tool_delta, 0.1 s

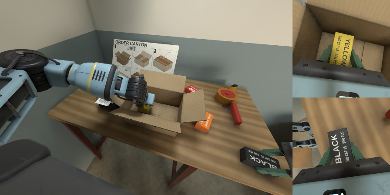R 426 444 119, -46 85 26, 49 0 87, 54. L -4 415 395, 16 85 51, 95 1 -31, 54. Base. Camera 466, 0 69 72, 100 0 0

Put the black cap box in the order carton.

R500499501500500500497 L493500511500500500510 B500500500
